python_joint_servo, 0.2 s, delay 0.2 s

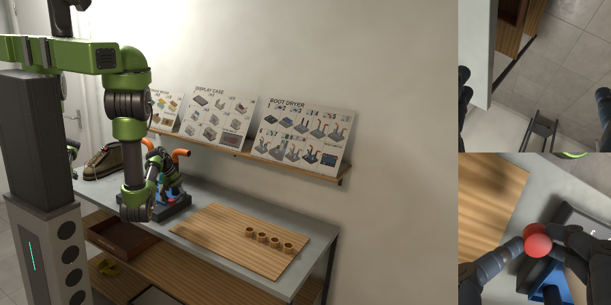R joints -32 -4 111 -37 -99 -94, 426 -70 938, 7 12 -99, -50 86 7, 20, tips 0 -18 143, 12 19 146, -12 19 146. L joints 47 -20 122 -28 -111 -35, 230 477 927, 21 38 -90, -94 -18 -29, 126, tips 0 75 145, 12 -74 147, -12 -74 147. Torso joints 737. Base. Camera -609 -1021 1700, 80 50 -35, 54 -84 4
right.servo_j([-0.560, -0.075, 1.937, -0.642, -1.736, -1.635])
right.gripper.move(0.020)
right.move_thumb(0.000, -0.018, 0.143)
right.move_index(0.012, 0.019, 0.146)
right.move_middle(-0.012, 0.019, 0.146)
left.servo_j([0.828, -0.350, 2.134, -0.496, -1.931, -0.611])
left.gripper.move(0.126)
left.move_thumb(0.000, 0.075, 0.145)
left.move_index(0.012, -0.074, 0.147)
left.move_middle(-0.012, -0.074, 0.147)
torso.move(0.737)
base.move(0.000, 0.000, 0.000)

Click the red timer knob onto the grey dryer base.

right.servo_j([-0.783, 0.115, 1.743, -0.631, -1.796, -1.654])
right.gripper.move(0.006)
right.move_thumb(0.000, 0.016, 0.123)
right.move_index(0.012, -0.013, 0.130)
right.move_middle(-0.012, -0.013, 0.130)
